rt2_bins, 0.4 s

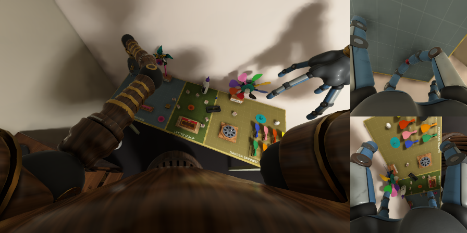R 377 -529 359, 0 1 -100, -8 100 1, 195, tips 0 -110 179, 110 0 179, 0 110 179, -110 0 179. L 853 253 21, 0 0 -100, -61 79 0, 8, tips 0 14 162, 130 0 170, 0 -14 162, -134 0 168. Camera 98 -6 763, 43 -2 -90, -5 -100 0

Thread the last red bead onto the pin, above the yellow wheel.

0 128 128 128 128 128 128 0 128 128 128 128 128 128 128 128 128 128 128 128 86 143 168 128 128 119 255 128 128 128 122 128 131 128 128 128 130 128 129
